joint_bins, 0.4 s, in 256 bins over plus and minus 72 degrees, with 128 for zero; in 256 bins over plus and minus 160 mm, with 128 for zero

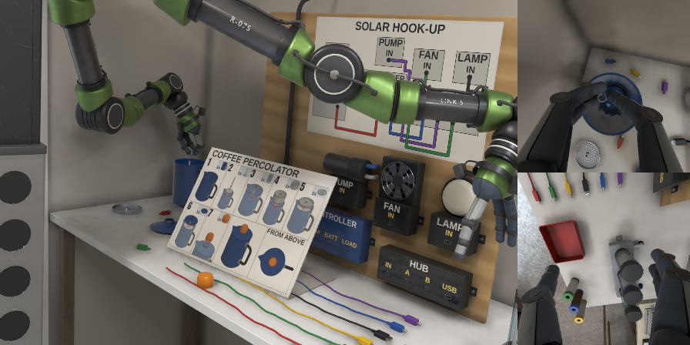R joints 42 60 30 -29 -116 -51, 545 -693 1065, 1 2 -100, 100 4 1, 126, tips 0 -75 146, 12 74 147, -12 74 147. L joints 32 18 88 35 -90 69, 624 465 1009, 38 32 -87, 31 -93 -21, 3, tips 0 12 145, 12 -5 145, -12 -11 148. Torso joints 761. Base. Camera -375 -1247 1382, 59 78 -22, 81 -59 7

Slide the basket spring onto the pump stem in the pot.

128 128 128 128 128 128 255 128 128 128 128 128 128 128 128 128 127 124 130 128 130 128 0 128 128 128 128 128 128 128 128 128 128 128 128 128
